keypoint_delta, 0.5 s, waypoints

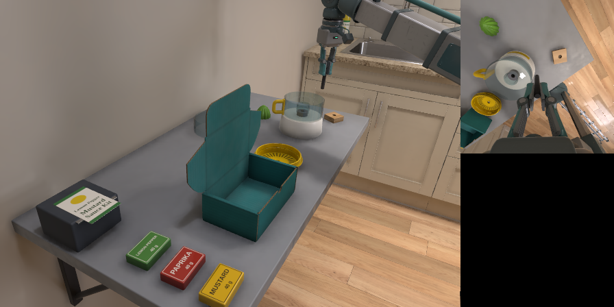R 323 327 1167, 1 100 0, 94 -1 35, 11. Base. Camera 1408, 1 49 87, 100 -2 0

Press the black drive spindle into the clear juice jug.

R433500452509500503489501495 B500500500
